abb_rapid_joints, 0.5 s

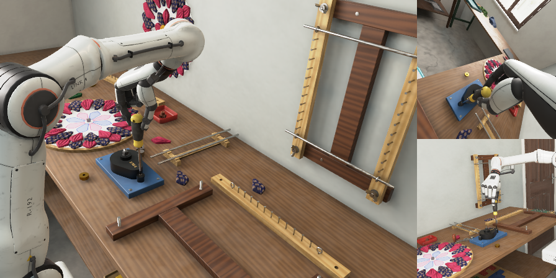R joints -16 6 88 5 107 -137, 475 267 1026, 8 7 -99, -43 90 3, 12, tips 27 42 176, 26 88 178, 9 64 89, -14 61 79, -31 59 73. Torso joints 336. Base. Camera 7 -564 1524, 57 65 -50, 77 -64 5
MoveAbsJ [-16.1,6.1,87.8,5.3,106.8,-137.0], vmax, fine, tool0;
g_MoveTo 12.4;
Set_thumb [26.6,42.3,176.5];
Set_index [26.4,88.4,178.4];
Set_middle [9.0,63.7,89.4];
Set_ring [-14.4,61.1,79.2];
Set_little [-31.1,59.1,72.6];
Set_torso [335.5];
Set_base [0.0,0.0,0.0];

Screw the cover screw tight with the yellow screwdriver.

MoveAbsJ [-19.3,-9.8,105.2,12.7,69.8,-84.4], vmax, fine, tool0;
g_MoveTo 0.0;
Set_thumb [29.7,79.3,163.5];
Set_index [28.1,53.3,163.9];
Set_middle [8.9,63.0,89.9];
Set_ring [-14.9,60.8,79.1];
Set_little [-30.3,58.8,73.3];
